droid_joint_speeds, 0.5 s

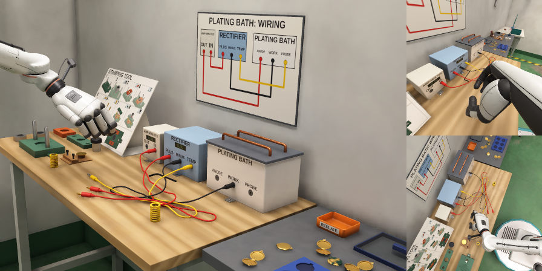R joints -17 -7 120 -69 63 114, 602 9 926, 48 9 -87, 22 -97 2, 12, tips 24 43 155, 25 91 157, 9 62 105, -14 57 94, -31 55 84. Torso joints 318. Base. Camera -62 -1312 1323, 61 75 -26, 78 -62 2

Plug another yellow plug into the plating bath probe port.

[0.30, -0.14, 0.13, 0.39, -0.41, -0.88, 0.91, 0.000, 0.000, 0.000, 0.000, 0.000, 0.000, 0.000, 0.000, 0.000, 0.000, 0.000, 0.000, 0.000, 0.000, 0.000, 0.000, 0.000, 0.000, 0.000]
